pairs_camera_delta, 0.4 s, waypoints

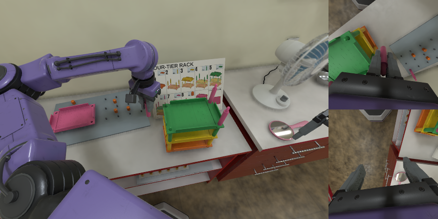R 366 98 331, 0 63 78, -49 -68 55, 94. L -64 -12 549, 0 62 78, -87 -39 31, 17. Base. Head 27 51. Camera 691, 0 -63 -78

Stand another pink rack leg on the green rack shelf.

R: position x=+0 y=+0 z=+0 rotation rx=+0.0 ry=+0.0 rz=+0.0 | L: position x=+80 y=+27 z=-57 rotation rx=-0.3 ry=+0.2 rz=-0.1 grip=-17 | base forward=+0 left=+0 turn_left=+0.0
